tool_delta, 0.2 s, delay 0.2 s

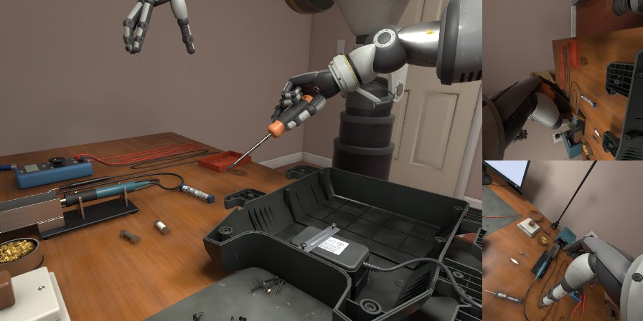R -127 -26 537, 0 100 0, -77 0 -63, 81, tips 13 -10 103, 18 89 104, 3 90 105, -11 90 102, -24 88 86. L 80 104 543, -67 66 -36, 46 -2 -89, 20, tips 12 -24 104, 20 -55 105, 6 -57 104, -9 -36 47, -18 -35 43. Camera 254, 0 30 95, 100 -1 0

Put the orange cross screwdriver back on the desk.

R500500500 L551462496493464491485t501480493i498508498m499508496r500500500l500500500
